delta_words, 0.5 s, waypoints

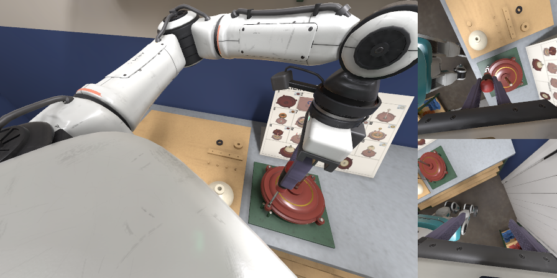R 401 97 -236, 0 100 0, 65 0 -76, 128. L 179 303 180, 0 100 -1, 49 0 87, 31. Base. Head 49 46. Camera 527, 0 72 70, 100 0 0

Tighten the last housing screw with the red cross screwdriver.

R right 0 L up 3 away 1 ccw 51 close 31 B500500500 E499500
